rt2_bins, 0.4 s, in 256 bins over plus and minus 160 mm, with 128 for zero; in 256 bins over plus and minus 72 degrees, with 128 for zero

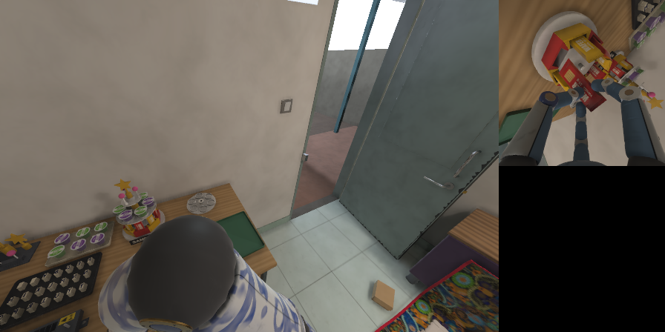R 418 264 146, 71 2 -70, 70 8 71, 22, tips 0 -5 145, 24 12 146, -23 12 146. Base. Camera 34 107 771, 72 -42 -56, -50 -87 1

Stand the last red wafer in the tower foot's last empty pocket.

0 128 128 127 128 128 128 242 128 128 128 128 128 128 128 128 128 128 128 128
